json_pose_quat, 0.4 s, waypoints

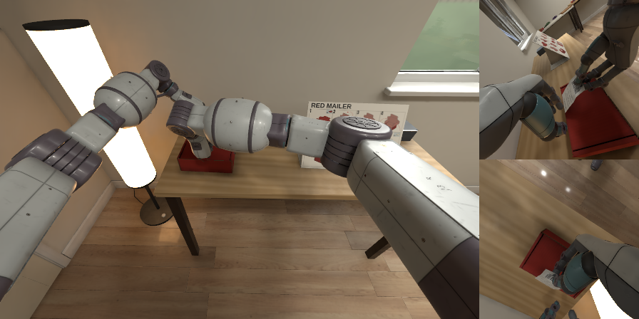R 845 132 933, 91 -6 -40, -40 3 -92, 0, tips 23 46 153, 31 61 153, 7 61 154. L 938 198 947, 6 -1 -100, -9 100 -1, 31, tips 21 -32 153, 30 -83 154, 5 -83 154. Base. Head 0 43. Camera 214 0 1410, 73 0 -68, 0 -100 0
{"right": {"position": [0.845, 0.132, 0.933], "rotation": [0.374, -0.572, 0.612, -0.398], "gripper": 0.000, "thumb": [0.023, 0.046, 0.153], "index": [0.031, 0.061, 0.153], "middle": [0.007, 0.061, 0.154]}, "left": {"position": [0.938, 0.198, 0.947], "rotation": [0.029, -0.046, 0.999, -0.006], "gripper": 0.031, "thumb": [0.021, -0.032, 0.153], "index": [0.030, -0.083, 0.154], "middle": [0.005, -0.083, 0.154]}, "base": [0.000, 0.000, 0.000], "head": [0.000, 0.751]}

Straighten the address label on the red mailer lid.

{"right": {"position": [0.838, 0.133, 0.914], "rotation": [0.367, -0.582, 0.601, -0.406], "thumb": [0.024, 0.059, 0.149], "index": [0.030, 0.051, 0.149], "middle": [0.007, 0.054, 0.150]}, "left": {"position": [0.928, 0.163, 0.931]}, "head": [0.001, 0.752]}
